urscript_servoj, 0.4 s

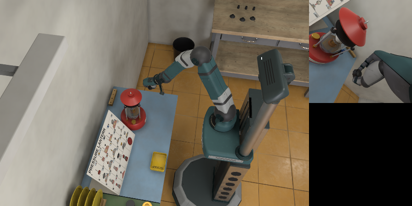R joints 30 29 124 -14 -31, 509 -264 251, -3 -34 -94, 100 -10 0, 12, tips 15 28 124, 15 65 125, 6 44 63. Torso joints 785. Base. Camera 280 920 1763, 10 -57 -81, -99 -16 0
servoj([0.5238, 0.5008, 2.1566, -0.2382, -0.5473])
rq_move(224)
set_thumb([0.015, 0.028, 0.124])
set_index([0.015, 0.065, 0.125])
set_middle([0.006, 0.044, 0.063])
set_torso([0.785])
set_base([0.000, 0.000, 0.0000])

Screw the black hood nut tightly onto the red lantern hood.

servoj([0.3936, 0.3826, 2.0355, 0.0007, -0.5449])
rq_move(255)
set_thumb([0.016, 0.044, 0.120])
set_index([0.017, 0.051, 0.120])
set_middle([0.006, 0.045, 0.063])
set_base([0.000, 0.000, -0.0001])
